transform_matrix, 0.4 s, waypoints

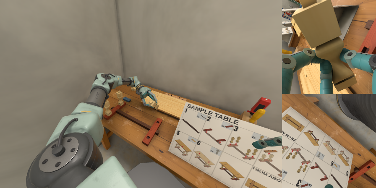R 353 -136 326, 0 0 -100, -37 93 0, 142, tips 0 -82 147, 71 41 147, -71 41 147. L 508 341 155, -4 -93 -37, -85 23 -48, 12, tips 0 22 145, 13 -6 142, 3 -3 143. Base. Head 45 35. Camera 89 64 583, 58 58 -57, 70 -71 0
right matrix: -0.930 -0.368 -0.001 0.353 -0.368 0.930 -0.001 -0.136 0.001 0.000 -1.000 0.326; gripper: 0.142; thumb: 0.000 -0.082 0.147; index: 0.071 0.041 0.147; middle: -0.071 0.041 0.147
left matrix: -0.526 -0.849 -0.043 0.508 -0.291 0.228 -0.929 0.341 0.799 -0.476 -0.367 0.155; gripper: 0.012; thumb: 0.000 0.022 0.145; index: 0.013 -0.006 0.142; middle: 0.003 -0.003 0.143
base: 0.000 0.000 0.000
head: 0.778 0.605

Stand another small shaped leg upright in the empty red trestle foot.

right matrix: -0.930 -0.368 -0.002 0.352 -0.368 0.930 0.000 -0.136 0.002 0.000 -1.000 0.326
left matrix: 0.020 -0.999 -0.029 0.501 -0.180 0.025 -0.983 0.300 0.983 0.024 -0.180 0.139; gripper: 0.000; thumb: 0.000 0.006 0.138; index: -0.003 0.002 0.133; middle: 0.019 0.012 0.128
